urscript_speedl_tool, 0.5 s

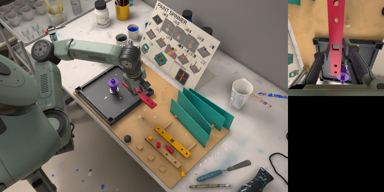R -32 1045 818, 11 99 10, -72 15 -68, 30. Camera 1195, -1 80 61, 100 1 0

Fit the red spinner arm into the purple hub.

speedl(in_tool([-0.219, 0.028, -0.041, 0.00, 0.00, 0.00]), a=5)
rq_move(210)
